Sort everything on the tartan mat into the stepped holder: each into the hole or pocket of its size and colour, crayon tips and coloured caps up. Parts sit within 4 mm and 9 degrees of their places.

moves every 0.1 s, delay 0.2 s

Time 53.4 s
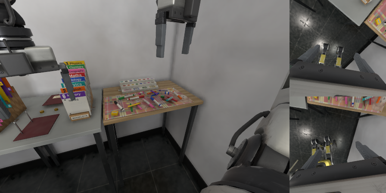C528 R520512335500600500577500564110e577483298 L437537304500600500577500564110e413494238 E460528

hold
R500498500 L500498500
R500492500e500492500 L500492500e500492500
R500484500e500483500 L500484500e500483500
R500478500e500478500 L500477500e500478500
R500474500e498477499 L500474500e501477500
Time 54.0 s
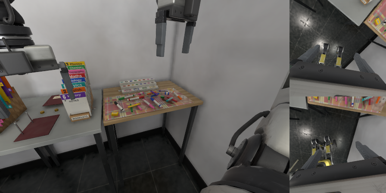C528 R520509335500600500577500564110e576480298 L437534304500600500577500564110e413492238 E460528

R500474500e498478499 L500475500e501478500
R500479500e500480500 L500479500e500480500
R500481500e500480500 L500480500e500480500
R500481500e500480500 L500481500e500480500
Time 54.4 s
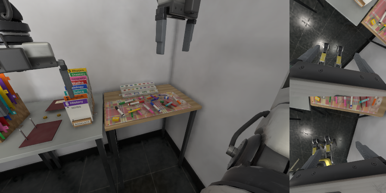C528 R519506332500600500577500564110e575479295 L436532302500600500577500564110e412490235 E460528

R500480500e500480500 L500481500e500480500
R500481500e501480500 L500481500e500480500
R500485500e502482501 L500484500e498481500
R500491500e503487501 L500491500e498487500
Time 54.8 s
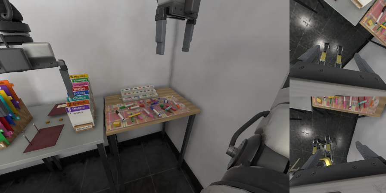C528 R519504336500600500576500565110e575477300 L436530305500600500576500565110e412488238 E460528

R500497500 L500498500
hold
R500500500
hold
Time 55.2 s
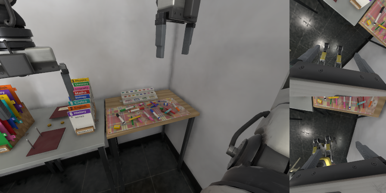C528 R522510335500600500577500563110e579481298 L439536306500600500577500564110e414493239 E460528

hold
B500500496
B502500485
B504500470
R501500501 L501500501 B505500456
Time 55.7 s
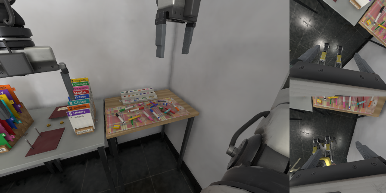C528 R524510335500600500578500562110e580481297 L440535306500600500578500563110e414493240 E460528

B506500445
B508499436
R501500500 L501500501 B508499431
B508499429
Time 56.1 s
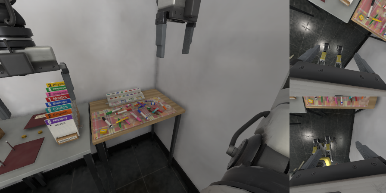C528 R525510336500600500580500561110e580482297 L441536310500600500579500561110e414493244 E460528

B508500430
B508500435
B507500443
B505500454
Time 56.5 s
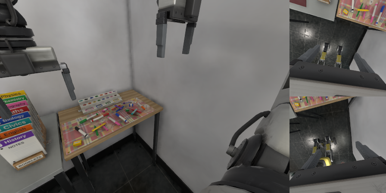C527 R530508336500600500580500560110e584480296 L445534309500600500580500560110e417491244 E460528

L499500499 B504500467
R499499499 B502500482
R498500500 B503500496
B511500507
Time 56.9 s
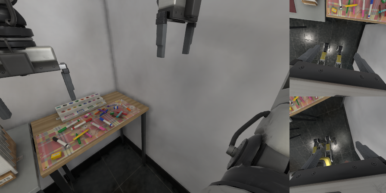C528 R518510339500600500577500563110e574482302 L435536309500600500577500564110e410493243 E460528

R499500500 L499500500 B524500514
B537500521
B548501526
R498500501 B556502530
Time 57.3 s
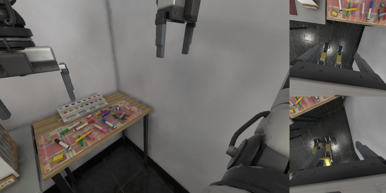C528 R516511339500600500576500565110e572482304 L433536308500600501576500566110e409494241 E460528

L499500500 B560502533
B561502534
B559501532
B554501529
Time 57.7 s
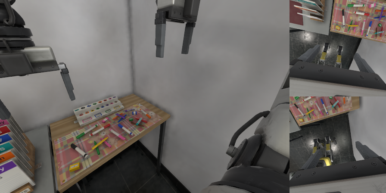C529 R510512344500600500575500567110e571483306 L429538310500600500574500567110e409495241 E460528

B546501525
B535501520
B522501513
B509500506
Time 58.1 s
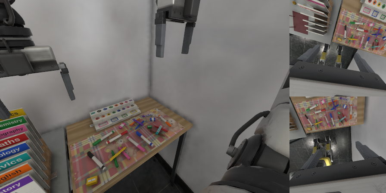C529 R517513340500600500576500565110e575484302 L434538308500600500576500565110e412496241 E460528

hold
R502500499
hold
hold
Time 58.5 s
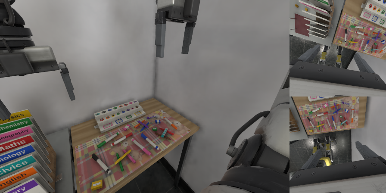C528 R522508329500600500576500565110e578479293 L439533298500600500576500565110e415491231 E460528

R500500500
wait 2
E500501
E505513
E513533
E518548
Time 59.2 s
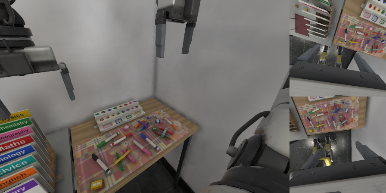C528 R521508329500600500576500565110e578479293 L439534298500600500576500565110e415491231 E460529

E517545
hold
hold
hold
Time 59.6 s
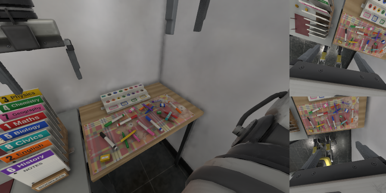C536 R533510333500600500580500560110e587481293 L449535307500600500580500560110e420492242 E464539

hold
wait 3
R501500501
R505501503500502501500
R511504507501505502500
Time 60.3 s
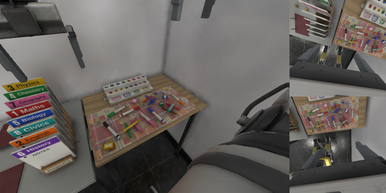C540 R532505334500600500581500558110e586476294 L447530310500600500581500558110e418488245 E464540

R520508512501509502500
R527512516500512503500
R533517519500514504500e522520499
R537524521500516505500e524525499
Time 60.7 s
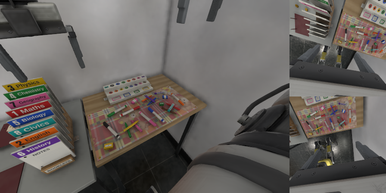C540 R542509340496600501589504545110e592481294 L447530310500600500581500559110e418488245 E464540

R538531522499517505500
R537540523498517504500
R532548522496517503500
R524555521495516503500e517545512
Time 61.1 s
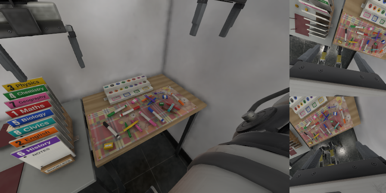C540 R556522349489599501596510524110e602495295 L447530310500600500581500558110e418488245 E464540

R515559519495513502500e512549516
R503562518495510501500e505549519
R491562516495507499500e497546523
R480559514496504498500e492543525
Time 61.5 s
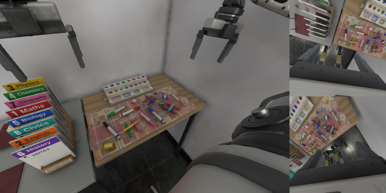C540 R563547357485599496599515503110e608516302 L447530310500600500581500558110e418488245 E464540

R471553512498502497500
R465545510499500496500e481534526
R462539508500498495500e477528525
R461530508503496495500e476520523
